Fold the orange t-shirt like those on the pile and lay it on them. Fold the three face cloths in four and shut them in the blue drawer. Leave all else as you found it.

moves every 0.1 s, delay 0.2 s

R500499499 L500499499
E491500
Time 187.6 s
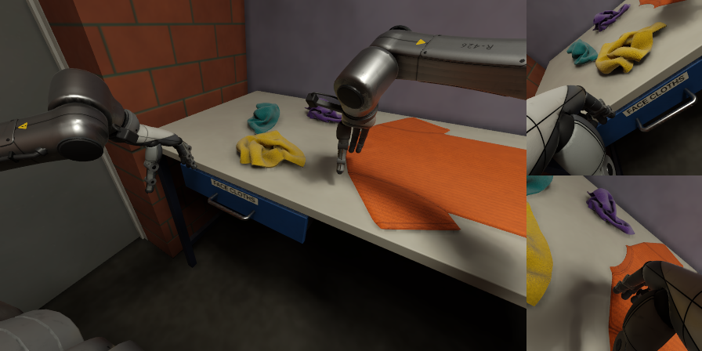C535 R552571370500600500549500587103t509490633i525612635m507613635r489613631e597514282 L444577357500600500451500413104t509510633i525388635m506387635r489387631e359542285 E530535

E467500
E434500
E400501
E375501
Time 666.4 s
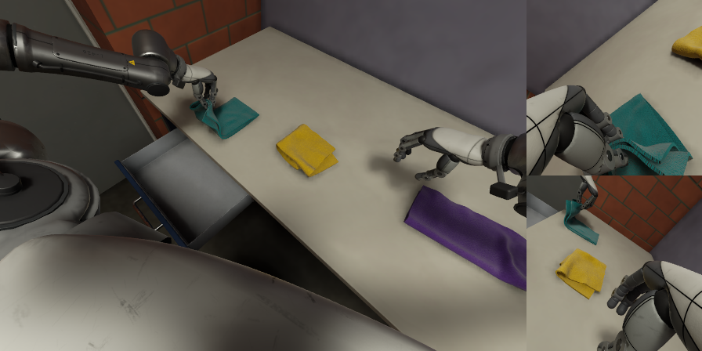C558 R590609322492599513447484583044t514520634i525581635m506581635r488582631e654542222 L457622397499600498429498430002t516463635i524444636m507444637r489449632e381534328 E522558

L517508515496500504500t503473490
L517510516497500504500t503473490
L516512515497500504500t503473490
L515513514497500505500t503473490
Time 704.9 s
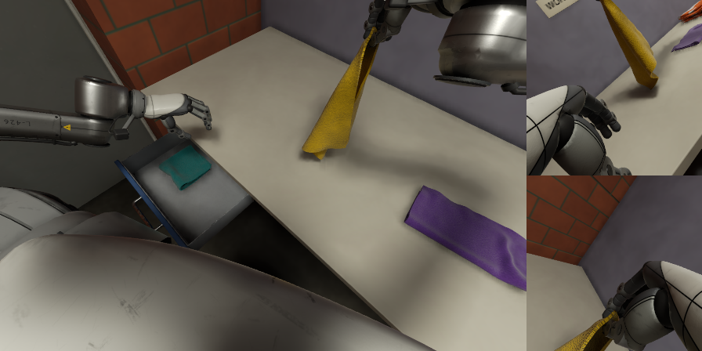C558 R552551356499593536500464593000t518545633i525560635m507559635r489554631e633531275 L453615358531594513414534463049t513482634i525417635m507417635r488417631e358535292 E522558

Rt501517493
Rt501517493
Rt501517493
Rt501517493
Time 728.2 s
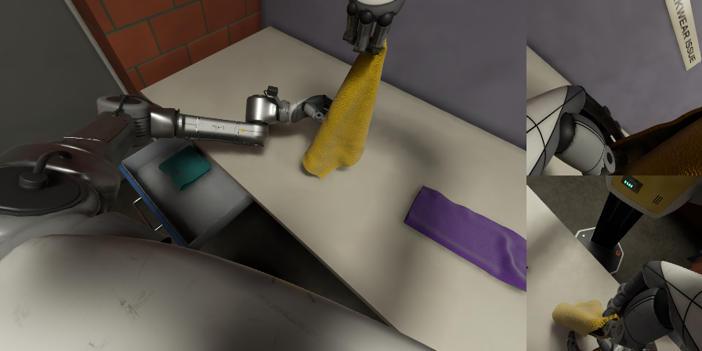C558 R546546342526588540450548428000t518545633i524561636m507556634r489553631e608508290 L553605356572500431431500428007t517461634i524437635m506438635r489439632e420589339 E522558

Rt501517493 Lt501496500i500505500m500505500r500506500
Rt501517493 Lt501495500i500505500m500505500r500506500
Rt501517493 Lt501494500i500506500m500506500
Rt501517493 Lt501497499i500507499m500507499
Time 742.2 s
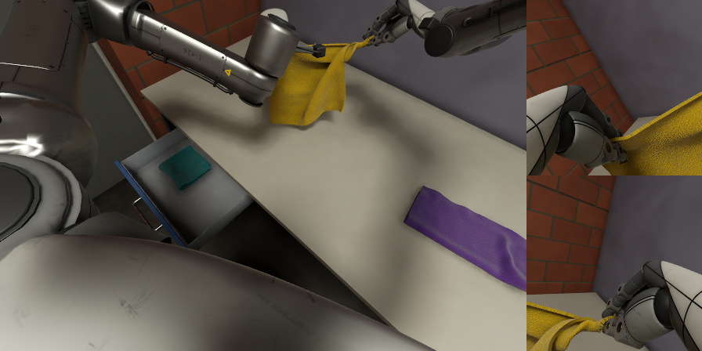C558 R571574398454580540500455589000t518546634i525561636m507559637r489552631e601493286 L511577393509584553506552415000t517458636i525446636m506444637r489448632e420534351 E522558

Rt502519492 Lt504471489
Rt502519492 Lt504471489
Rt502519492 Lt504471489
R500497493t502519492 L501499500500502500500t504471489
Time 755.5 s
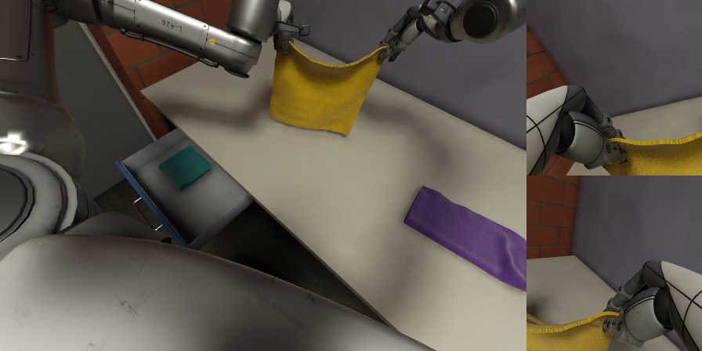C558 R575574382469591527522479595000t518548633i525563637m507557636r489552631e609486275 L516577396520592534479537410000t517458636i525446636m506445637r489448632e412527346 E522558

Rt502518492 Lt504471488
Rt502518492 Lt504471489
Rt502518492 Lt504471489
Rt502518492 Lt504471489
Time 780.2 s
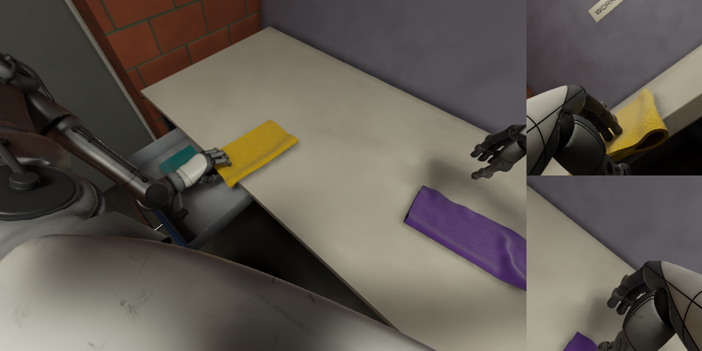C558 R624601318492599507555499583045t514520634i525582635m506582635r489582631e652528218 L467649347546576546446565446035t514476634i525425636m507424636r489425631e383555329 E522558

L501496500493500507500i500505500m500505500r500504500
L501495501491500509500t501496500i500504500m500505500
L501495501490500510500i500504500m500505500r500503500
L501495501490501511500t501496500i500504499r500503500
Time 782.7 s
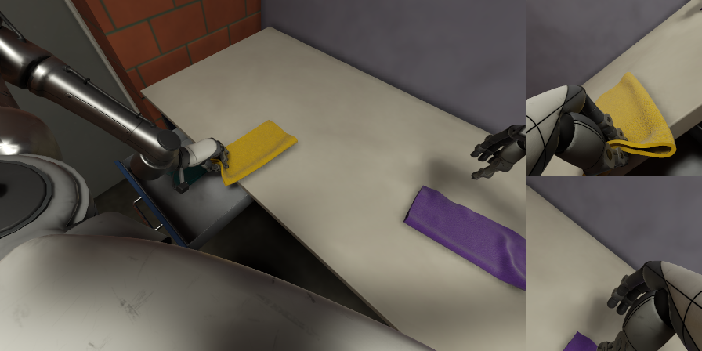C558 R624601318492599507556499583045t514520634i525582635m506582635r489582631e652528218 L467644348523595521430531436001t516462636i526445636m508444637r489449632e387533332 E522558

L502490503491502499500t503472490
L503489504490502499500t503472490
L503489504490502500500t503473489
L505489505490502501500t503473489
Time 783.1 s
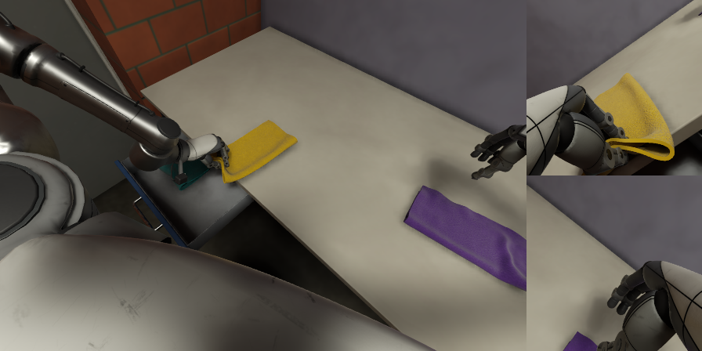C558 R624601318492599507556499583045t514520634i525582635m506582635r489582631e652528218 L468641349524597508428523434000t517461636i528446636m508444637r489449632e387527331 E522558

L506488505490502501500t503473489e520476510
L506488505490503502500t503473490e527472513
L507489507491503503500t503473490e531472514
L508489507491503504500t503473490e535474514
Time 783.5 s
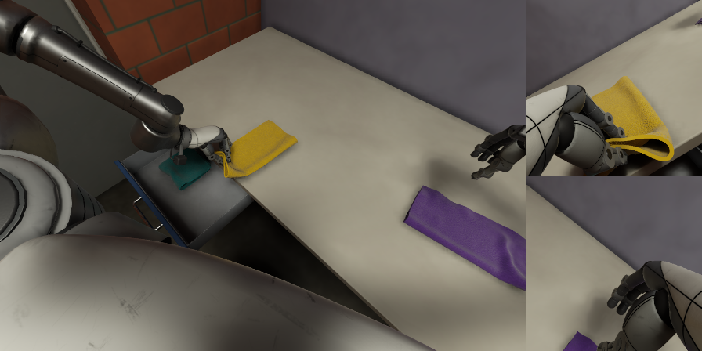C558 R624602318492599507556499583045t514520634i525582635m506582635r489582631e652528218 L471636351523597492426513434000t517461635i528446636m508444637r489449632e393517334 E522558

L508489507491503504500t503472489e533476512
L509489508491504504500t503472489e531479510
L509490508491504504500t503472489e529483509
L510490509491503504500t503472489
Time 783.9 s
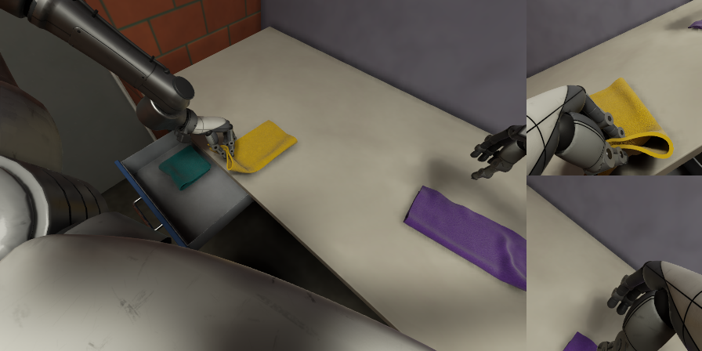C558 R624602318492599507556499583045t514520634i525582635m506582635r489582631e652528218 L473632353518596480423501436000t517461636i528446636m508444637r489449632e406507338 E522558

L511491509492503504500t503472489
L512490510493503505500t503472489
L512490510493503506500t503472489
L514490510494503507500t503472489e530491506
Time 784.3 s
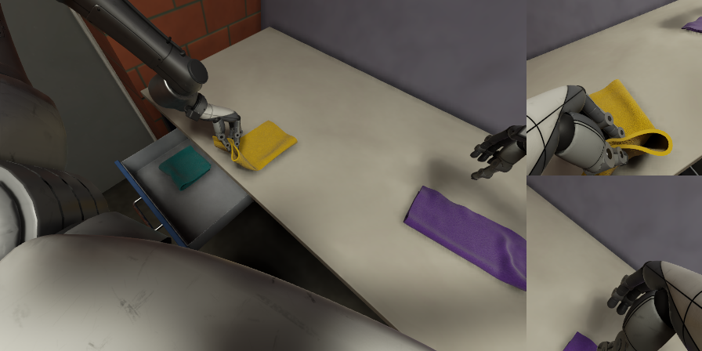C558 R624602318492599507556499583045t514520634i525582635m506582635r489582631e652528218 L478629356511594467420489441000t517461636i528446636m508444637r489449632e416502341 E522558

L516490511495503508500t503472489e530493506
L517490512496503508500t503472489e529495506
L517491513496504508500t503472489e526499506
L517494513496504508500t503472489e523505507
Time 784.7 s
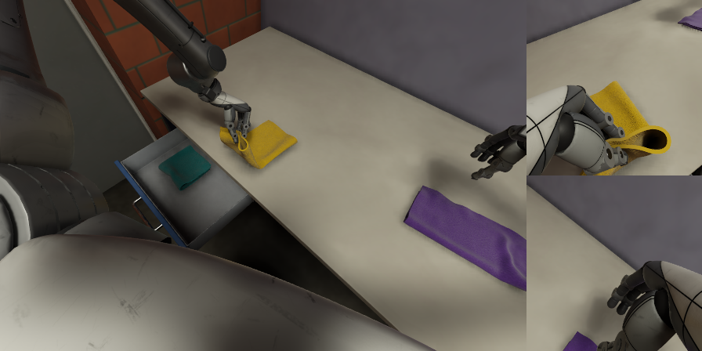C558 R623602318492599507556499583045t514520634i525582635m506582635r489582631e652528218 L484624361499591458420475446000t517461636i528446636m508444637r489449632e428498343 E522558

L516496513496503508500t503472489e520509508
L515499512499502507500t503472489e521507507
L515501511503501506500t503472489e523504505
L516503510505500505500t503472489e526503504
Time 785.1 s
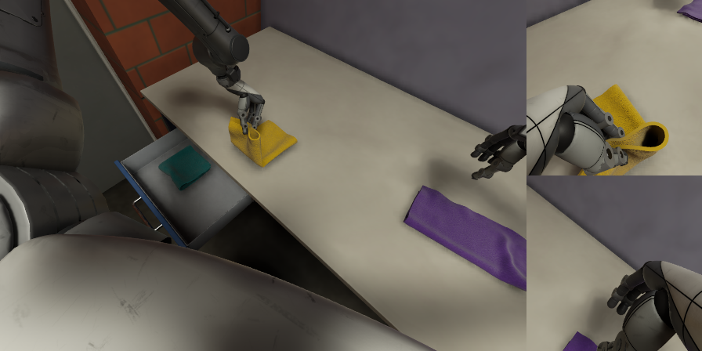C558 R623601318492599507556499583045t514520634i525582635m506582635r489582631e652528218 L491622368485587454421461452000t517461636i528446636m508444637r489449632e437499345 E522558

L516506510505500505500t503472489e527504504
L515509510505500505500t503472489e528506504
L514510510506500505500t503472489e528507504
L514510511506500505500t503472489
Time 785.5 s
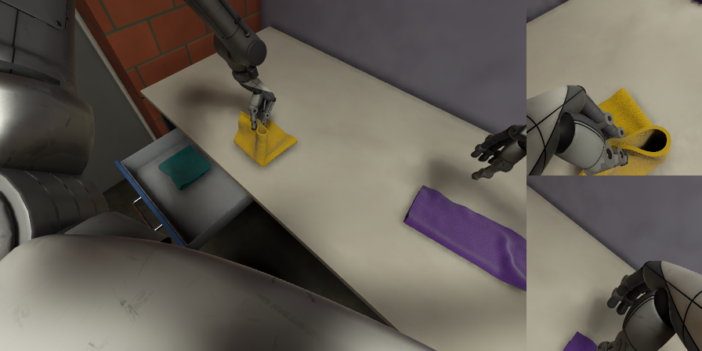C558 R623601318492599507556499583045t514520634i525582635m506582635r489582631e652528218 L497624372479588458424458450000t517461636i528446636m508444637r489449632e448500347 E522558

L514510510505500504500t503472489e528509502
L513511509506500503500t503472489e528509501
L511512508507500501500t503472489e530507499
L511513509508500499500t503472489e524509500
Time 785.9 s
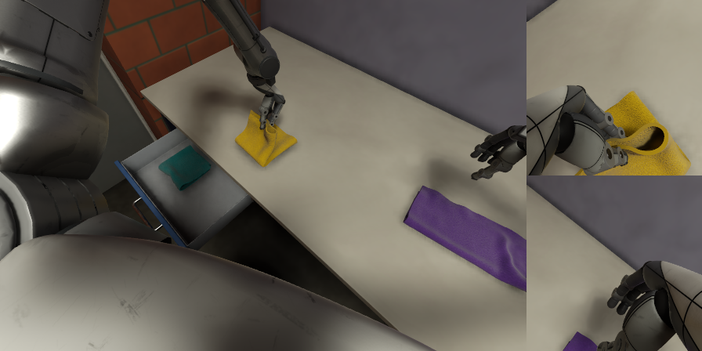C558 R623602318492599507556499583045t514520634i525582635m506582635r489582631e652527218 L504629377473590465427457447000t517461636i528446636m508444637r489449632e460503347 E522558

L511514509508500499500t503472489e507515505
L510513508507500499500t503472489e493519509
L509511506506500498500t503472489e487521510
L508509505506500496500t503472489
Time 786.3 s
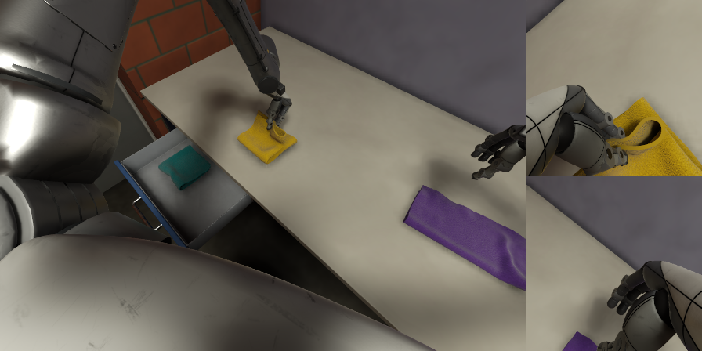C558 R623602318492599507556499583045t514520634i525582635m506582635r489582631e651527218 L509635382472592474427462443000t517461636i528446636m508444637r489449632e464508349 E522558

L507506505505500495500t503472489
L504503504504499495500t503472489
L502501503503499496500t503472489
L500501501501500497500t503472489e489511503
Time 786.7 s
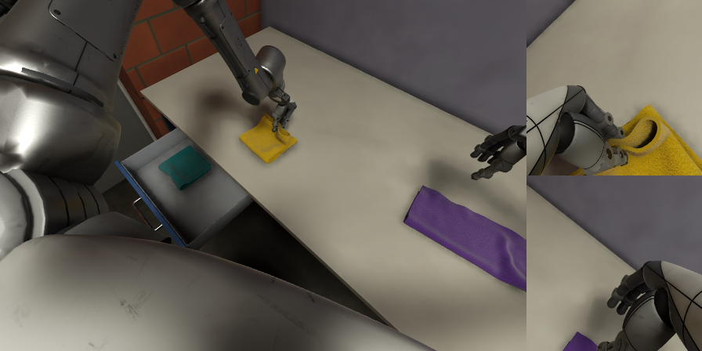C558 R623602318492599507555499583045t514520634i525582635m506582635r489582631e652528218 L513639384476595481426469441000t517461636i528446636m508444637r489449632e455516352 E522558

L499500500t503472489e496505501
Lt503472489
Lt503472489
Lt503472489
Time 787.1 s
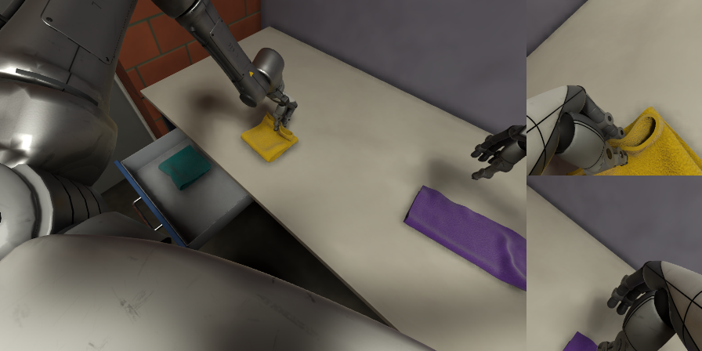C558 R623601318492599507556499583045t514520634i525582635m506582635r489582631e652527218 L514639385478596483425472440000t517461636i528446636m508444637r489449632e452518353 E522558

Lt503472489
Lt503472489
L498500499t503472489
Lt503472489
Lt503472489
Lt503472489
Lt503472489
L499499499t503474490i494513494m498510495r500499500
L501498499t502483494i496505497m498504497r500495500
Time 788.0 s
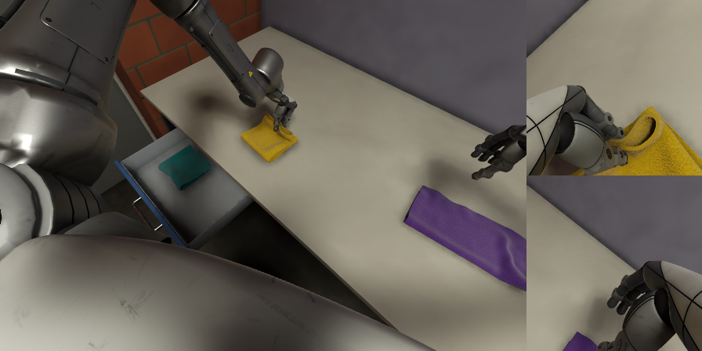C558 R623601318492599507556499583045t514520634i525582635m506582635r489582631e652527218 L514639385479596483425473440000t517461636i528446636m508444637r489449632e451518353 E522558

L502498500t501490498i497502499m499502498e502504501
L502499500t500499499i498494500m500496498r500492500e500507502
L502499501t501497499i498499499m500499498r500496500e502505501
L502499502t500500498i498496498m500497498r500494500e503504501
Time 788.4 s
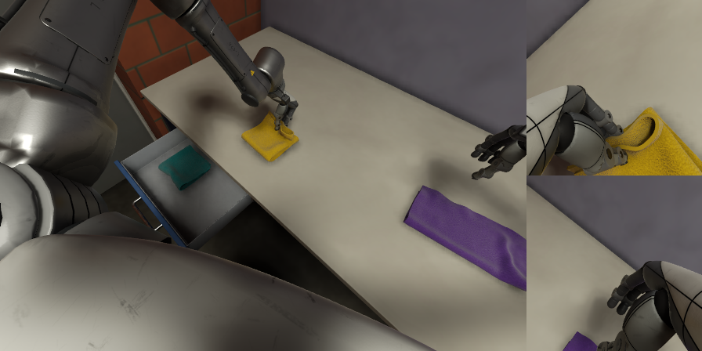C558 R623602318492599507556499583045t514520634i525582635m506582635r489582631e652527218 L515639386478596483425472440003t517460636i526441637m507441636r489443632e451519353 E522558

L502499501t500498499i499500498m499500499r500498500e502505501
L502499501t500502499i499497499m499496500r500495500e502505501
L502499502i500497500e502506501
L502499502t499506500i500493500m500493500r500494500e501505501
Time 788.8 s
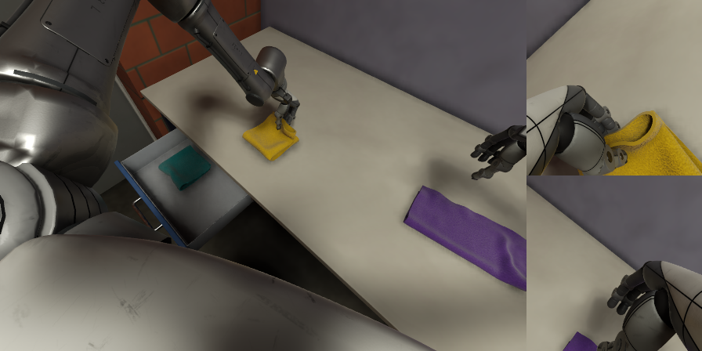C558 R623601318492599507556499583045t514520634i525582635m506582635r489582631e652527218 L517639387479596483425472440008t517461634i524437635m506437635r489437631e451520353 E522558

L501499501t499504500i501497500m501497500r500497500e500505501
L501499501t499506500i501496500m501496500r500495500e501505501
L501499501t499503500i500498501e499506501
L502499501t499506500i500495501m500495500r500494500e500509502
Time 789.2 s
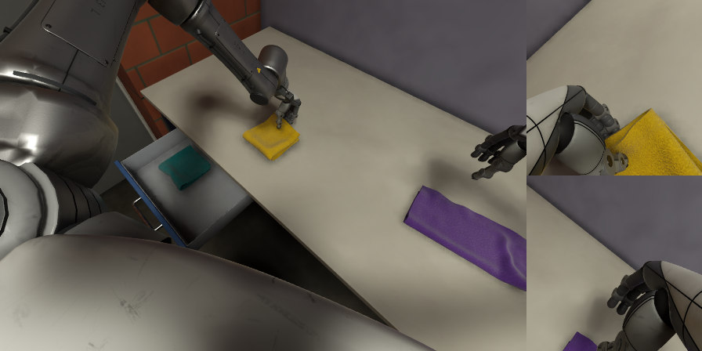C558 R623602318492599507556499583045t514520634i525582635m506582635r489582631e652527218 L518639388479596483425472440019t516467634i525432635m507432635r489432631e450522354 E522558

Lt499507500i500493500m500492500r500492500e500506501
L500499500t498510500i500490500m500490500r500490500
Lt498511500i500489500m500489500r500489500
Lt499509500i500491500m500492500r500492500
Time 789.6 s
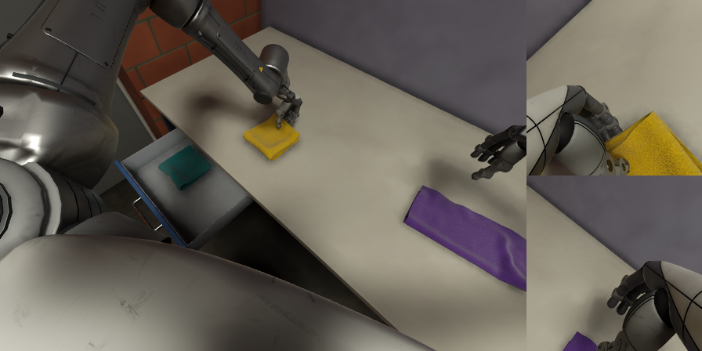C558 R623601318492599507555499583045t514520634i525582635m506582635r489582631e652527218 L518639388479596483425472440037t514476634i525422635m507422635r489421632e449524354 E522558

Lr500495500
hold
hold
hold
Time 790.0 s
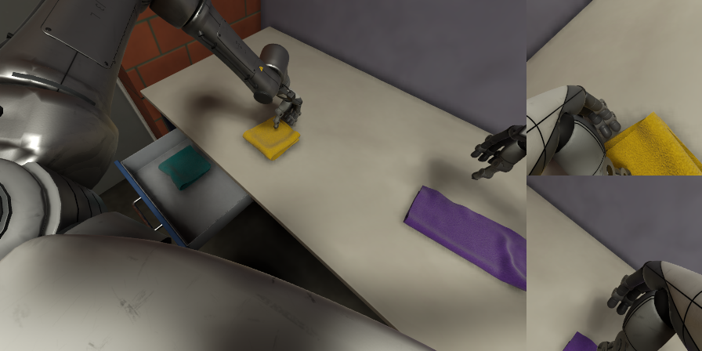C558 R623601318492599507556499583045t514520634i525582635m506582635r489582631e652527218 L518639389479596483425473440051t513483634i525415635m507416635r489415632e449524354 E522558

hold
L500496499e498505501
L501492500501500499500e493505501
L500487500502499497500e486503500
L497483498503499496500e481500499
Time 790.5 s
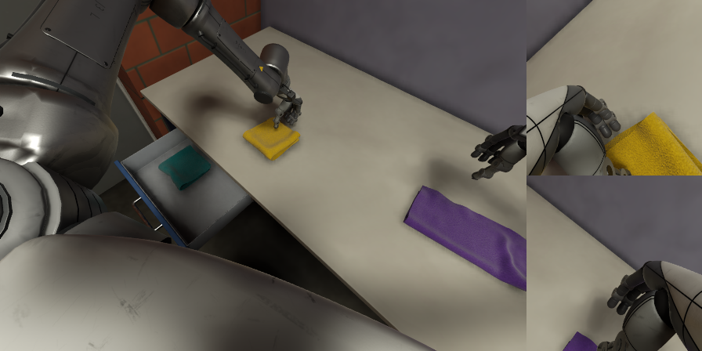C558 R623602318492599507556499583045t514520634i525582635m506582635r489582631e652527218 L519638389479596483425473440051t513483634i525415635m507416635r489415632e447525354 E522558

L488480491505498494500
L480480484507498492500
L472488477508498490500
L468498472509498489500
